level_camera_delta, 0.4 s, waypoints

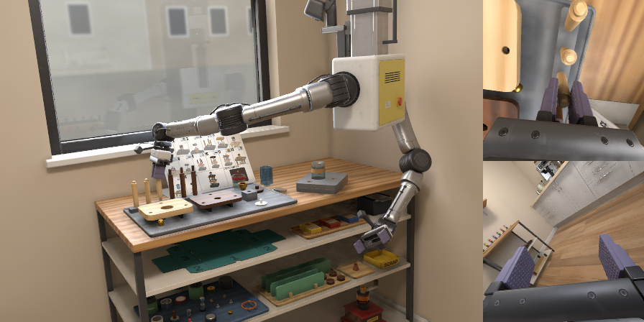R 426 662 1564, -56 -5 -82, -72 52 46, 94. L -361 408 1768, -23 96 -13, -48 0 88, 19. Base. Camera 1344, -1 21 98, 100 6 0

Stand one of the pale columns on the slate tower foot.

R500500500 L524371516500497501481 B500500500
